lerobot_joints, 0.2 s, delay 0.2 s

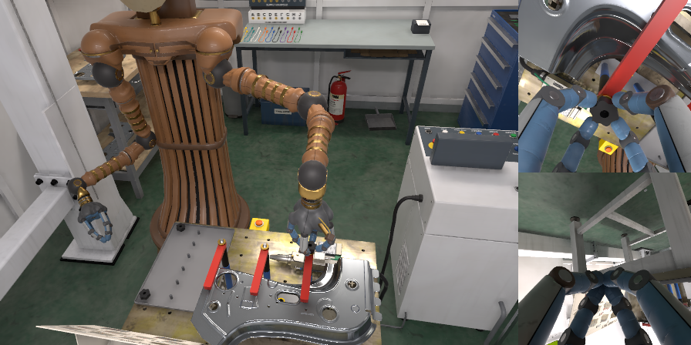R joints 12 -22 20 112 61 -79 -116, 467 -279 -6, 58 58 -58, -7 74 67, 6, tips 0 -14 178, 11 -2 179, 1 11 178, -10 -1 179. L joints 66 85 -85 71 84 -93 168, 721 635 317, 0 0 -100, 96 -30 0, 35, tips 0 28 178, 28 0 178, 0 -27 178, -27 0 178. Torso joints 242. Base. Camera 1513 615 1233, -78 -12 -62, -12 99 -5
{"right_j1.pos": 12.4, "right_j2.pos": -22.0, "right_j3.pos": 20.0, "right_j4.pos": 111.9, "right_j5.pos": 61.3, "right_j6.pos": -79.0, "right_j7.pos": -115.7, "right_grip.pos": 3, "right_thumb_x.pos": 0.0, "right_thumb_y.pos": -14.4, "right_thumb_z.pos": 178.2, "right_index_x.pos": 11.1, "right_index_y.pos": -2.2, "right_index_z.pos": 178.8, "right_middle_x.pos": 0.9, "right_middle_y.pos": 11.4, "right_middle_z.pos": 178.5, "right_ring_x.pos": -10.4, "right_ring_y.pos": -0.7, "right_ring_z.pos": 179.0, "left_j1.pos": 65.6, "left_j2.pos": 85.4, "left_j3.pos": -85.4, "left_j4.pos": 71.4, "left_j5.pos": 83.7, "left_j6.pos": -92.5, "left_j7.pos": 168.2, "left_grip.pos": 18, "left_thumb_x.pos": 0.0, "left_thumb_y.pos": 28.0, "left_thumb_z.pos": 178.2, "left_index_x.pos": 28.3, "left_index_y.pos": 0.5, "left_index_z.pos": 177.9, "left_middle_x.pos": 0.1, "left_middle_y.pos": -26.8, "left_middle_z.pos": 178.4, "left_ring_x.pos": -26.6, "left_ring_y.pos": 0.1, "left_ring_z.pos": 178.3, "t1.pos": 241.8, "forward.pos": 0.0, "left.pos": 0.0, "turn_left.pos": 0.0}

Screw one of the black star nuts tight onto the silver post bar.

{"right_j1.pos": 12.4, "right_j2.pos": -22.0, "right_j3.pos": 20.0, "right_j4.pos": 112.0, "right_j5.pos": 61.4, "right_j6.pos": -79.0, "right_j7.pos": -115.7, "right_grip.pos": 0, "right_thumb_x.pos": 0.0, "right_thumb_y.pos": -12.1, "right_thumb_z.pos": 176.9, "right_index_x.pos": 7.4, "right_index_y.pos": -2.3, "right_index_z.pos": 177.0, "right_middle_x.pos": 0.7, "right_middle_y.pos": 7.7, "right_middle_z.pos": 176.5, "right_ring_x.pos": -6.2, "right_ring_y.pos": 0.0, "right_ring_z.pos": 176.6, "left_j1.pos": 65.7, "left_j2.pos": 85.5, "left_j3.pos": -85.5, "left_j4.pos": 71.4, "left_j5.pos": 84.0, "left_j6.pos": -92.5, "left_j7.pos": 155.2, "left_grip.pos": 10, "left_thumb_x.pos": 0.0, "left_thumb_y.pos": 16.6, "left_thumb_z.pos": 172.6, "left_index_x.pos": 12.9, "left_index_y.pos": -0.6, "left_index_z.pos": 170.5, "left_middle_x.pos": -0.9, "left_middle_y.pos": -10.9, "left_middle_z.pos": 170.9, "left_ring_x.pos": -11.1, "left_ring_y.pos": -0.8, "left_ring_z.pos": 170.8, "t1.pos": 241.3, "forward.pos": 0.0, "left.pos": 0.0, "turn_left.pos": 0.0}
